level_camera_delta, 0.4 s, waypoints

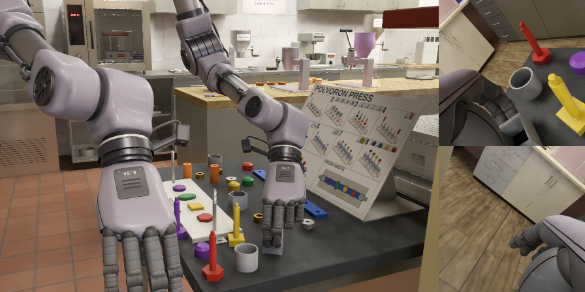R -74 273 427, 0 100 0, 37 0 -93, 96, tips 15 -12 123, 26 105 124, 5 106 125, -16 106 122, -40 102 103. L 103 365 731, 0 100 0, 18 0 98, 42, tips 15 -18 124, 23 -74 125, 5 -74 125, -11 -40 67, -27 -38 60. Base. Camera 397, 0 25 97, 100 0 0

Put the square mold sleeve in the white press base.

R500500500 L500504500500500500479t500492499i500505500m500505500r500499500l500501499
